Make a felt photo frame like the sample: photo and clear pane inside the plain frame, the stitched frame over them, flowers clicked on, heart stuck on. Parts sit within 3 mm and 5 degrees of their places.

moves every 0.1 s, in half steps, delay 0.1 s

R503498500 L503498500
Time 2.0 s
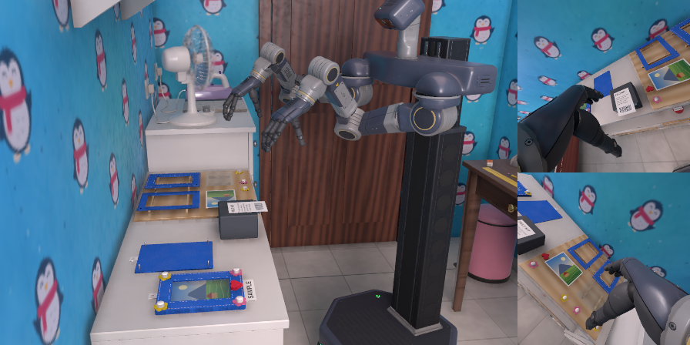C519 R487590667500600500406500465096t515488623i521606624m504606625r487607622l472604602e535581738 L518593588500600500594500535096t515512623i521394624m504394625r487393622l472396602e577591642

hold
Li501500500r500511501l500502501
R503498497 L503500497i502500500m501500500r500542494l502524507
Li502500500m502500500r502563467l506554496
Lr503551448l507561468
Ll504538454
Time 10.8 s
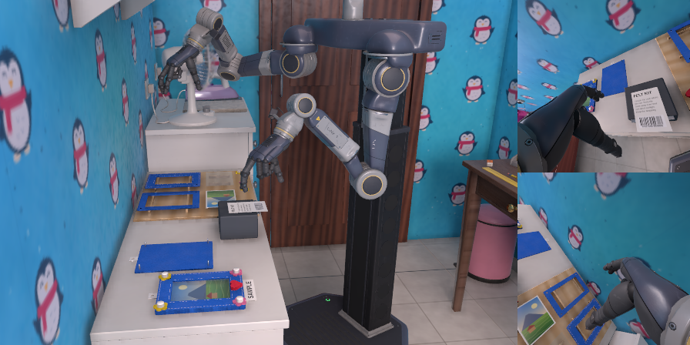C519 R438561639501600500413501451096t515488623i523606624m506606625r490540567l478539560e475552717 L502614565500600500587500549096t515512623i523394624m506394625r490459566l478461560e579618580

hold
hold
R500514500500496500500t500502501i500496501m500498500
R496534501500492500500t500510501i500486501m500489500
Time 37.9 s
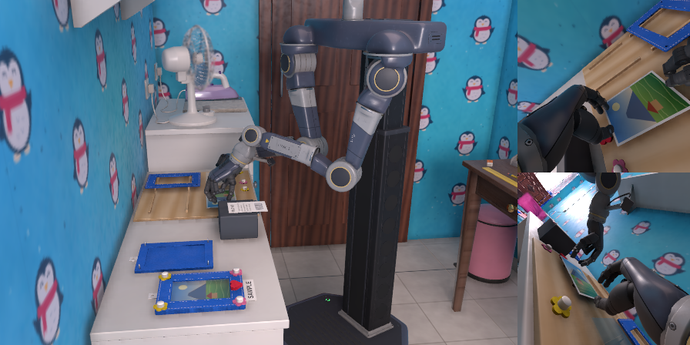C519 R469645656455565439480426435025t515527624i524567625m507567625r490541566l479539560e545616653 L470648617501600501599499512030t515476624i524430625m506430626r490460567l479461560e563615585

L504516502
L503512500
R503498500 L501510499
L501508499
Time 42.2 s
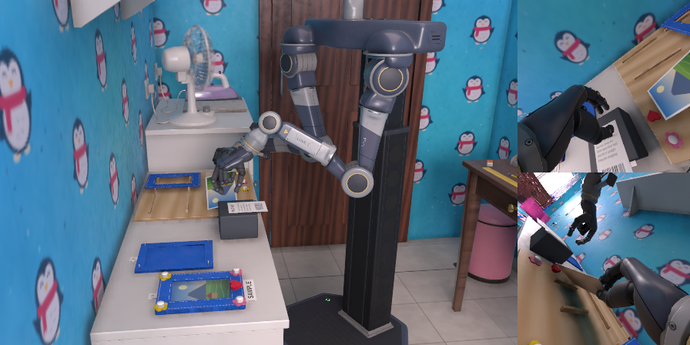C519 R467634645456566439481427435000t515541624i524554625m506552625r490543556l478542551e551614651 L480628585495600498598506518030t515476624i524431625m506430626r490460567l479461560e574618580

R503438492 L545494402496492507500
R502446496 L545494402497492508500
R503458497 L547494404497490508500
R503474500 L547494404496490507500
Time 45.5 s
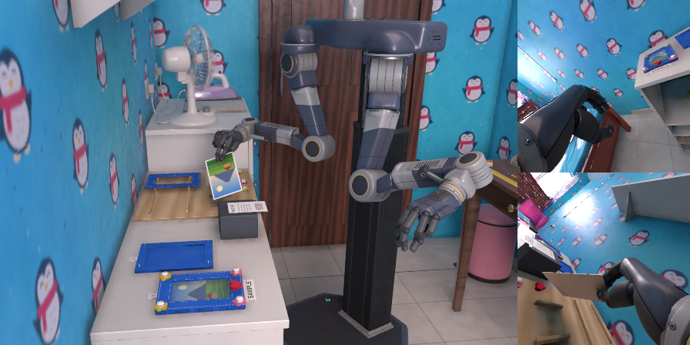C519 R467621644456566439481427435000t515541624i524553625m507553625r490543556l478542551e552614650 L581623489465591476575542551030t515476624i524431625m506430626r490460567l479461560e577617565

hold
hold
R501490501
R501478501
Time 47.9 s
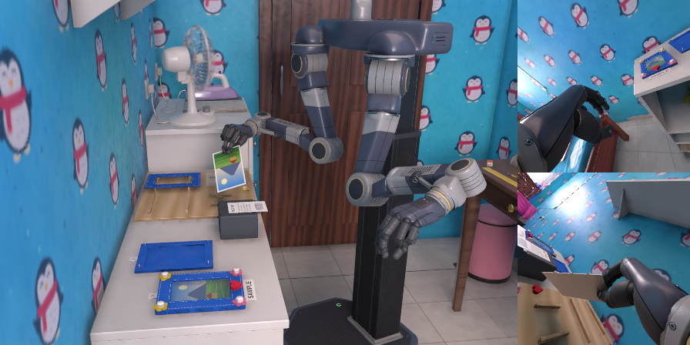C519 R477617649446566448469427439000t515541624i524553625m507553625r490543556l478542551e561614641 L562623476461591482583543537030t515476624i524431625m506430626r490460567l479461560e571617552

B504546428
B504548425
B504550422
B504551421
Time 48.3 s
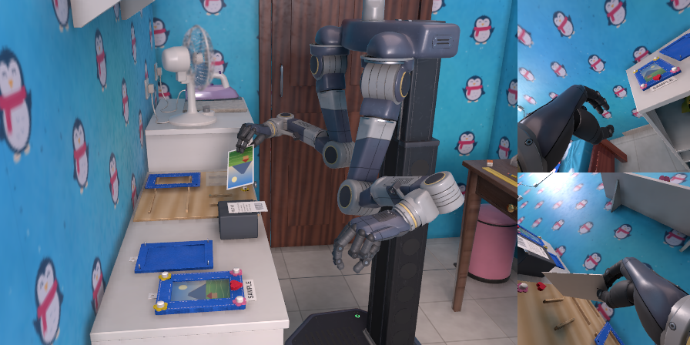C519 R489617652437566459458427446000t515541624i524553625m507553625r490543556l478542551e571614625 L538623465459591490588543520030t515476624i524431625m506430626r490460567l479461560e560617536

B504550422
B504548425
B504546428
B503543433
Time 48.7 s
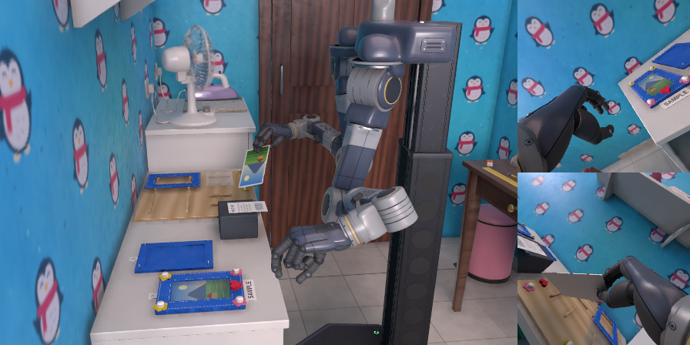C519 R503616652429566475447427458000t515541624i524553625m507553625r490543556l478542551e576614607 L507623459457591501591543499030t515476624i524431625m506430626r490460567l479461560e546617523

B502538440
B502533449
B502527458
B501521467
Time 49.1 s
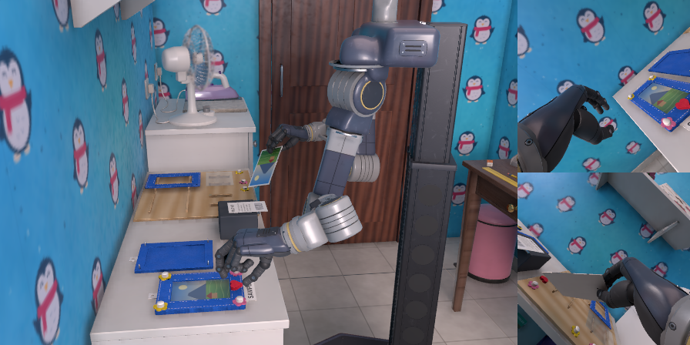C519 R513616650426566488440427467000t515541624i524553625m507553625r490543556l478542551e578614595 L484623459458591508589542483030t515476624i524431625m506430626r490460567l479461560e534617516

B500514478
B500507489
hold
hold
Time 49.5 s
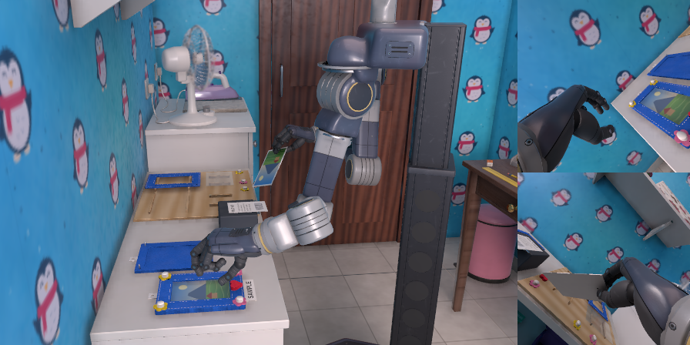C519 R517617649425566492438427471000t515541624i524553625m507553625r490543556l478542551e578614591 L476623460459591510588542478030t515476624i524431625m506430626r490460567l479461560e531617515

hold
hold
hold
hold
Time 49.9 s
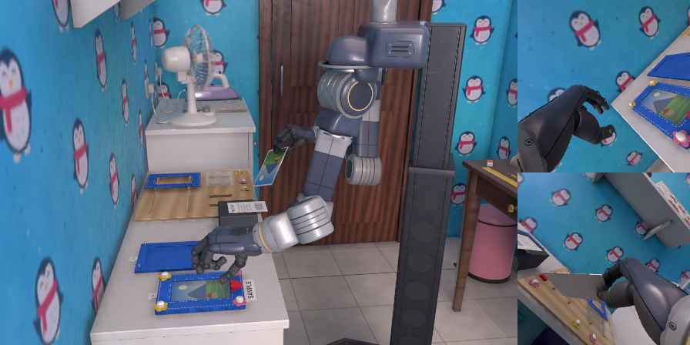C519 R517617649425566492438427471000t515541624i524553625m507553625r490543556l478542551e578614591 L476623461459591510588542478030t515476624i524431625m506430626r490460567l479461560e531617515

hold
hold
hold
Re514502500
Re527502502
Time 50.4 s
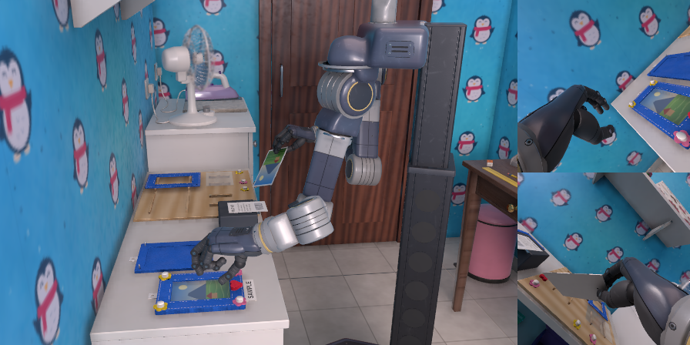C519 R517617649425566492438427471000t515541624i524553625m507553625r490543556l478542551e579614591 L476623461459591510588543478030t515476624i524431625m506430626r490460567l479461560e531617514

Re531502504
Re530502505
Re528500504
Re527500505
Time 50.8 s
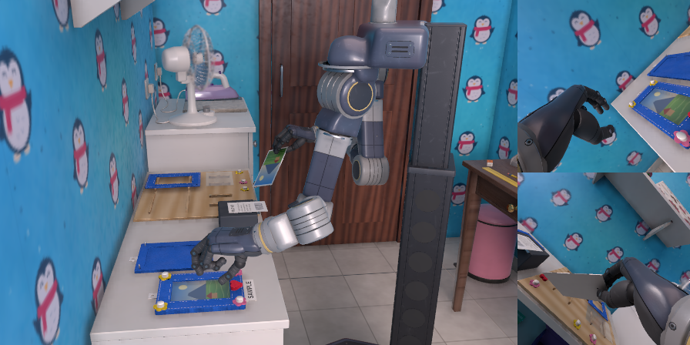C519 R517617649425566492438427471000t515541624i524553625m507553625r490543556l478542551e585614592 L476623461459591510588543478030t515476624i524431625m506430626r490460567l479461560e531617514

Re527500505
Re528500506
Re528500506
Re528498506
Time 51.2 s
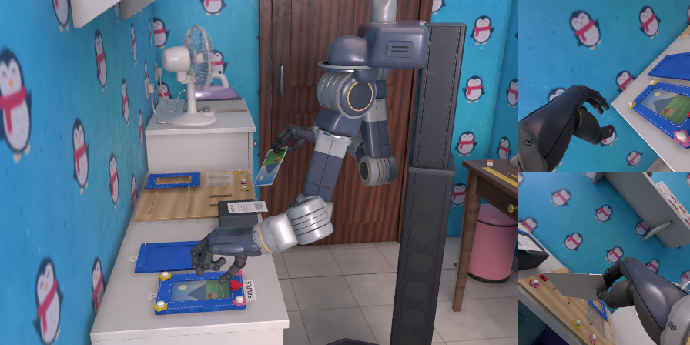C519 R517617649425566492438427471000t515541624i524553625m507553625r490543556l478542551e591614594 L476623461459591510588543478030t515476624i524431625m506430626r490460567l479461560e531617514

Re528498506
Re529498508
Re531498509
Re531496509
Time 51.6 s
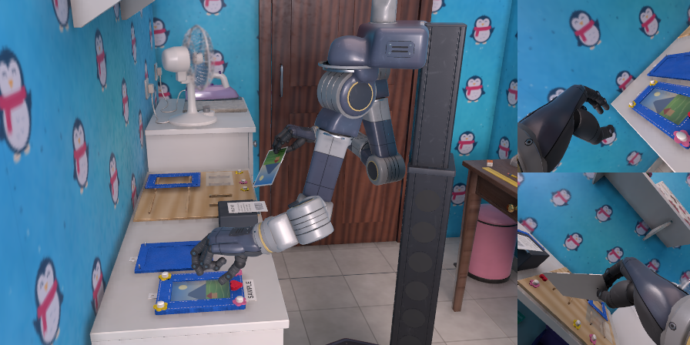C519 R517617649425566492438427471000t515541624i524553625m507553625r490543556l478542551e598614595 L476623461459591510588543478030t515476624i524431625m506430626r490460567l479461560e531617514

Re531494512
Re534494512
Re536494515
Re538492517
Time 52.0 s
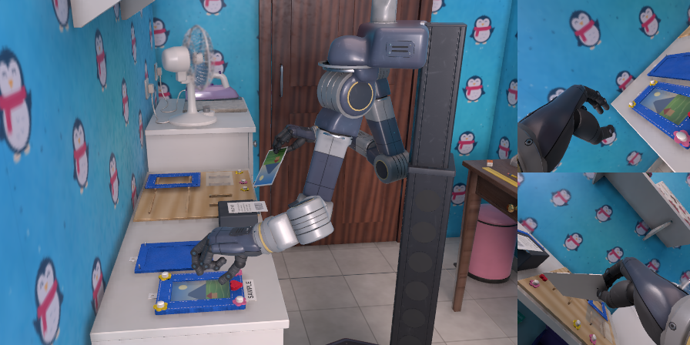C519 R517617649425566492438427471000t515541624i524553625m507553625r490543556l478542551e605613598 L476623461459591510588543478030t515476624i524431625m506430626r490460567l479461560e531617515

R501498499e536490518
R499484499e525494512
R492470494503502500500
R468464475503506500500
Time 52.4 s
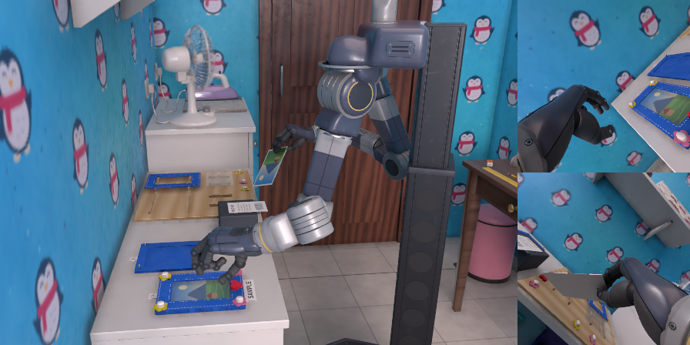C519 R516614649425566492438427471000t515541624i524553625m507553625r490543556l478542551e610612601 L476623461459590510588543478030t515476624i524431625m506430626r490460567l479461560e531617515

R440468454504508499500
R421476440506508497500
R413488434509510497500
R410496431509512497500
